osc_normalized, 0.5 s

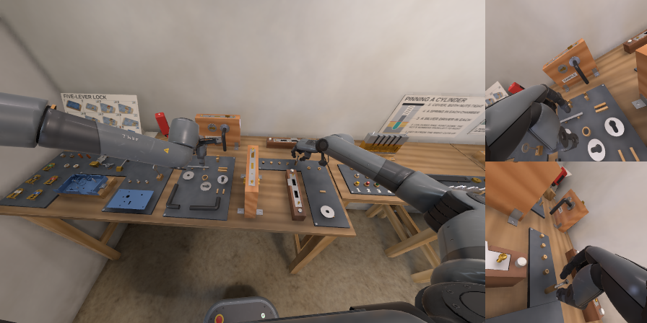R 692 -327 58, 27 -2 -96, 70 69 18, 7, tips 17 30 123, 25 63 124, 6 44 75, -13 40 66. L 608 120 164, 0 0 -100, -99 -12 0, 25, tips 17 -18 123, 26 -75 125, 6 -44 74, -13 -40 67. Base. Camera 131 -6 613, 70 -5 -71, -7 -100 0

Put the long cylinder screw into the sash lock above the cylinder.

[-0.006, -0.002, -0.005, 0.000, 0.000, 0.000, 0.98, 0.001, 0.027, 0.000, 0.001, -0.025, 0.000, 0.000, 0.000, 0.000, 0.000, 0.000, 0.000, 0.000, 0.000, 0.000, 0.000, 0.000, 0.000, 0.47, 0.000, 0.000, 0.000, 0.000, 0.000, 0.000, 0.000, 0.000, 0.000, 0.000, 0.000, 0.000, 0.000, 0.000, 0.000]
